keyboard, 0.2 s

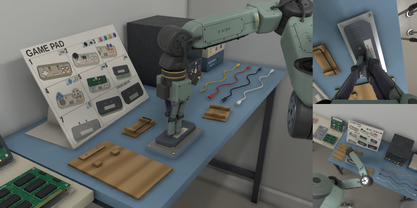R 47 435 817, 0 100 0, 62 0 -78, 5. Base. Camera 487, 0 41 91, 100 0 0

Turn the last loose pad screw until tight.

> q1 z10
